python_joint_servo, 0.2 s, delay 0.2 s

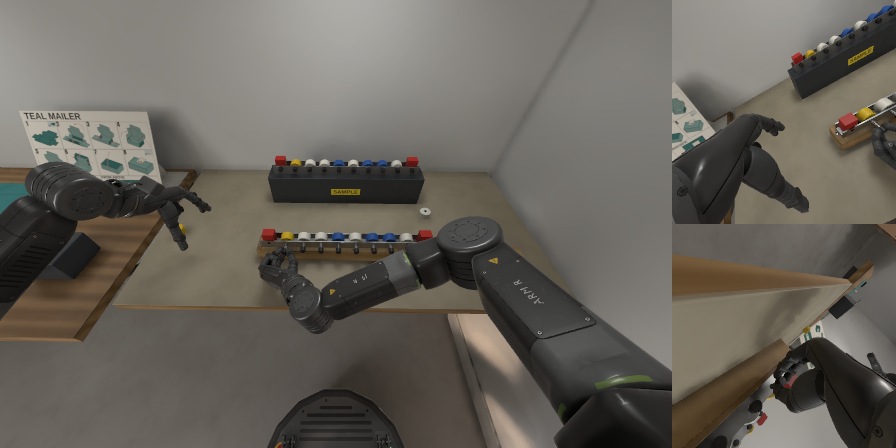R joints 73 4 -116 99 -15 -63 1, 469 139 65, 100 2 -9, -5 92 -39, 6, tips 15 35 123, 24 56 125, 7 57 124, -10 42 56, -22 42 51. L joints 32 64 -17 113 64 -74 33, 470 334 173, 0 -21 -98, -100 2 0, 96, tips 15 13 123, 24 -106 124, 6 -106 126, -10 -40 66, -21 -39 60. Torso joints 295. Base. Head 0 45. Camera 91 3 586, 68 0 -73, 0 -100 0
right.servo_j([1.280, 0.074, -2.017, 1.721, -0.260, -1.092, 0.010])
right.gripper.move(0.006)
right.move_thumb(0.015, 0.035, 0.123)
right.move_index(0.024, 0.056, 0.125)
right.move_middle(0.007, 0.057, 0.124)
right.move_ring(-0.010, 0.042, 0.056)
right.move_little(-0.022, 0.042, 0.051)
left.servo_j([0.557, 1.110, -0.297, 1.969, 1.125, -1.298, 0.572])
left.gripper.move(0.096)
left.move_thumb(0.015, 0.013, 0.123)
left.move_index(0.024, -0.106, 0.124)
left.move_middle(0.006, -0.106, 0.126)
left.move_ring(-0.010, -0.040, 0.066)
left.move_little(-0.021, -0.039, 0.060)
torso.move(0.295)
base.move(0.000, 0.000, 0.000)
head.move(-0.001, 0.783)

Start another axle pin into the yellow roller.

right.servo_j([1.285, 0.078, -2.011, 1.693, -0.258, -1.063, 0.012])
right.gripper.move(0.000)
right.move_thumb(0.017, 0.050, 0.118)
right.move_index(0.022, 0.048, 0.122)
right.move_middle(0.006, 0.050, 0.121)
right.move_ring(-0.011, 0.042, 0.056)
left.servo_j([0.558, 1.109, -0.298, 1.968, 1.124, -1.298, 0.571])
left.move_thumb(0.015, 0.012, 0.123)
